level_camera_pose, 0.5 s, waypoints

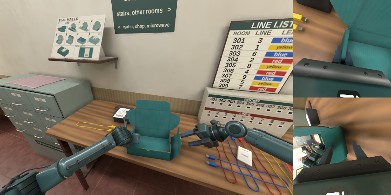R 202 428 375, -68 65 33, 66 74 -10, 61. L -82 490 441, 10 76 64, 99 1 -17, 9. Base. Head 0 27. Camera 1335, 0 45 89, 100 0 0
R550607344432565533566574490061 L480622360510576564599501483009 B500500500 E500500

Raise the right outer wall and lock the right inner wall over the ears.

R540611346428561532562578491080 L479624360510576565599501483000
